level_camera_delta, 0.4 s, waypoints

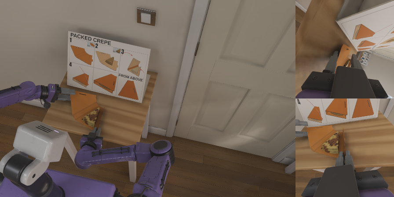R -205 1253 576, 11 51 86, 99 1 -13, 9. L -357 1236 770, 84 50 22, 49 -86 13, 43. Base. Camera 1272, 3 85 52, 100 -3 0

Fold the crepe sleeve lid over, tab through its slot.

R500503500500500500498 L500500500 B500500500
